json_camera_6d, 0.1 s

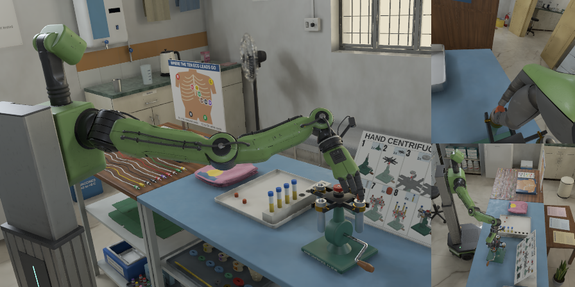R 388 136 1196, 43 85 30, -2 34 -94, 5, tips 15 32 124, 16 58 126, 6 45 62, -10 43 56. Base. Camera 791, -10 -94 -33
{"arm": {"position": [0.388, 0.136, 1.196], "rotation": [0.902, -0.398, -0.164, -0.021, 0.340, -0.940], "gripper": 0.005, "thumb": [0.015, 0.032, 0.124], "index": [0.016, 0.058, 0.126], "middle": [0.006, 0.045, 0.062], "ring": [-0.010, 0.043, 0.056]}, "base": [0.000, 0.000, 0.000]}

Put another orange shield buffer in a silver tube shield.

{"arm": {"position": [0.389, 0.143, 1.199], "rotation": [0.902, -0.398, -0.167, -0.024, 0.341, -0.940], "gripper": 0.007, "thumb": [0.015, 0.030, 0.124], "index": [0.015, 0.060, 0.126], "middle": [0.006, 0.045, 0.062], "ring": [-0.010, 0.042, 0.056]}, "base": [0.000, 0.000, 0.000]}
